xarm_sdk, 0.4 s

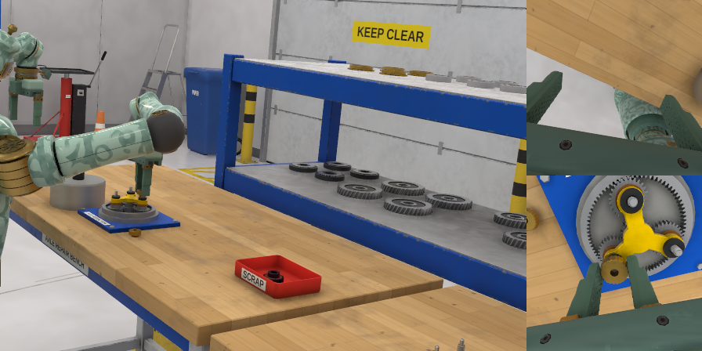R 520 -186 89, 0 0 -100, 29 96 0, 28. L 510 338 198, 0 1 -100, 0 -100 -1, 110. Base. Camera -782 -1636 537, 76 62 -19, 64 -76 9
right.set_servo_cartesian([519.9, -185.8, 89.3, -179.9, -0.1, 163.0])
right.set_gripper_position(220)
left.set_servo_cartesian([510.0, 337.6, 197.9, -179.7, 0.2, 0.0])
left.set_gripper_position(850)
base.move(0.0, 0.0, 0.0)

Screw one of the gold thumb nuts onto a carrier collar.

right.set_servo_cartesian([521.4, -186.1, 87.6, -179.8, -0.2, 108.6])
right.set_gripper_position(0)
left.set_servo_cartesian([510.4, 337.5, 197.9, -179.7, 0.2, 0.0])
